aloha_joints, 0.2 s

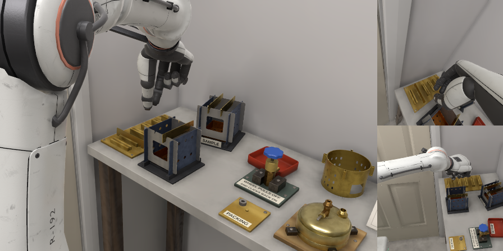R joints -30 6 98 7 40 -23, 579 380 142, -1 18 -98, 83 55 10, 7, tips 21 52 176, 34 80 178, 9 81 178, -14 57 93, -30 55 85. Torso joints 270. Base. Camera -27 -287 523, 67 59 -45, 68 -73 5
[-0.518, 0.110, 1.708, 0.129, 0.701, -0.394, 0.05, 0.021, 0.052, 0.176, 0.034, 0.080, 0.178, 0.009, 0.081, 0.178, -0.014, 0.057, 0.093, -0.030, 0.055, 0.085, 0.270, 0.000, 0.000, 0.000]

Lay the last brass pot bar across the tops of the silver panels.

[-0.602, 0.113, 1.726, -0.151, 0.641, 0.038, 0.05, 0.021, 0.053, 0.176, 0.034, 0.080, 0.178, 0.009, 0.080, 0.178, -0.014, 0.057, 0.093, -0.030, 0.056, 0.085, 0.270, 0.000, 0.000, 0.000]
